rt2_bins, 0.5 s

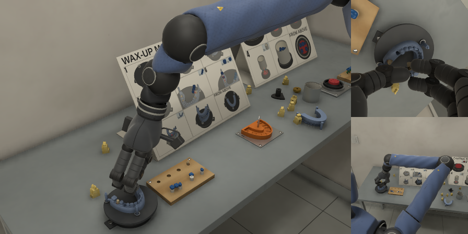R 572 164 77, -3 35 -94, -67 69 28, 0, tips 0 -11 159, 15 11 160, -15 9 159. Base. Camera -38 364 658, 75 -39 -54, -47 -88 -1

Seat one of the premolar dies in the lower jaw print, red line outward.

0 119 144 123 131 130 68 255 128 128 128 128 128 128 128 128 128 128 128 128
